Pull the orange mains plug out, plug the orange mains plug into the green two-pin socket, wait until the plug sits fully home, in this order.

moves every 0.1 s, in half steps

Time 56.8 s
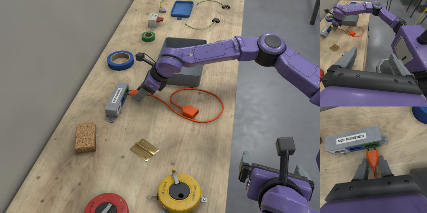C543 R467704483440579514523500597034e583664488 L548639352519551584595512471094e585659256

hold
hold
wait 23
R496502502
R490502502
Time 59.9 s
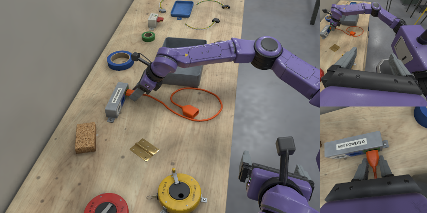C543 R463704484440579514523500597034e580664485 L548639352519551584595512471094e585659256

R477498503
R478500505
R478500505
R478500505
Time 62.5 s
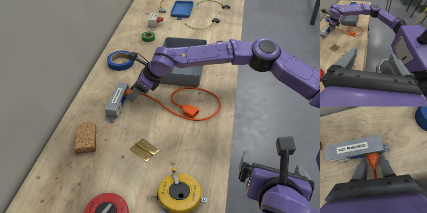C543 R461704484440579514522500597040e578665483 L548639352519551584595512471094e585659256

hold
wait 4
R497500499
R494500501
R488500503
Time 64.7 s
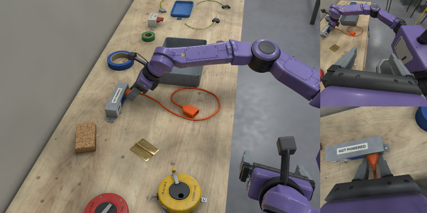C543 R461704484440579514523500597032e577665483 L548639352519551584595512471094e585659256

R499502498
hold
R504498500
R513488499
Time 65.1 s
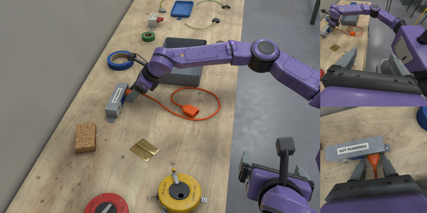C543 R460704484440579514523500597047e577665483 L547639352519551584595512471094e585659256

R521478497500500500505
R532464493
R542452490500500500505
R550440489
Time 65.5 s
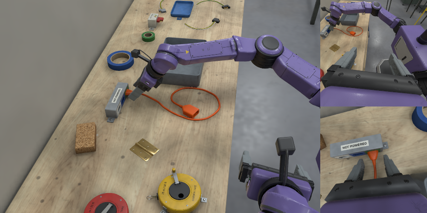C543 R465699483440579514523500597057e581662486 L548639352519551584595512471094e585659256

R552432488500500500503
R550430489
R544432491
R536442493e525484511
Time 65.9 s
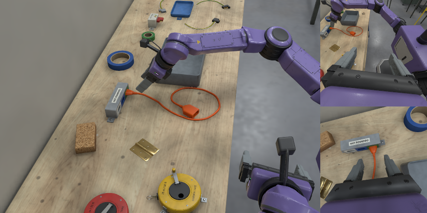C543 R473688481440579514523500597060e588657490 L548639352519551584595512471094e585659256

R530452493
R518468496
hold
hold
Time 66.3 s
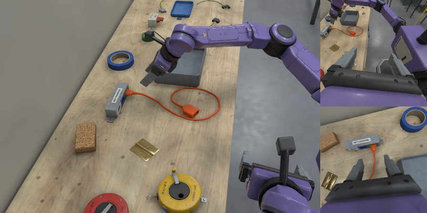C543 R477682481440579514523500597060e590656491 L548639352519551584595512471094e585659256

hold
hold
hold
R502500499
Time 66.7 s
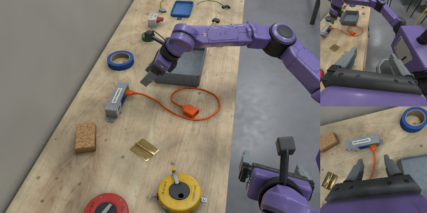C543 R477681481440579514523500597060e590656491 L548639352519551584595512471094e585659256

hold
hold
R500500500
hold
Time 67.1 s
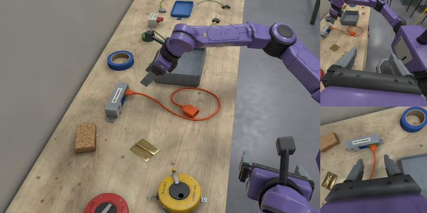C543 R477682481440579514523500597060e590656491 L548639352519551584595512471094e585659256

hold
hold
hold
hold
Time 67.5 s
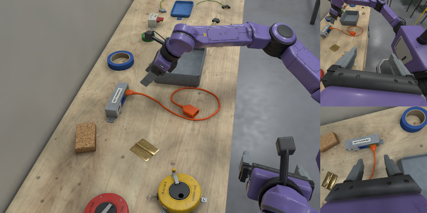C543 R477682481440579514523500597060e590656491 L548639352519551584595512471094e585659256

hold
hold
hold
hold
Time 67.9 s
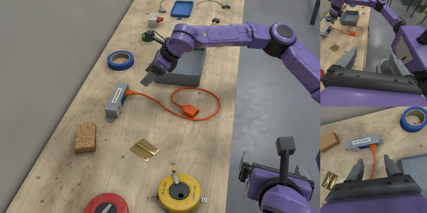C543 R477682481440579514523500597060e590656491 L548639352519551584595512471094e585659256

done
